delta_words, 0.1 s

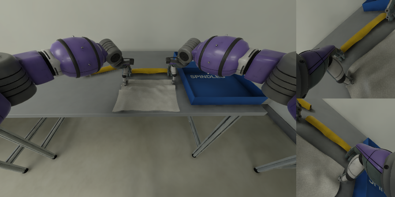R 137 363 519, 0 100 -2, -10 2 99, 62, tips 15 9 124, 21 90 123, 4 83 125, -13 84 122. L -122 364 511, -1 100 -2, -11 -2 -99, 75, tips 15 -4 124, 21 -94 123, 4 -94 124, -13 -88 122. Base. Head 0 46. Camera 1239, 0 72 70, 100 0 0

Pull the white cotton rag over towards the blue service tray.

R away 3 tipaway 0 close 4t500502500i500494502m500501500r500500500 L away 4 tipaway 0 close 7t500499500i500506502m500506502r500499500 B500500500 E500499
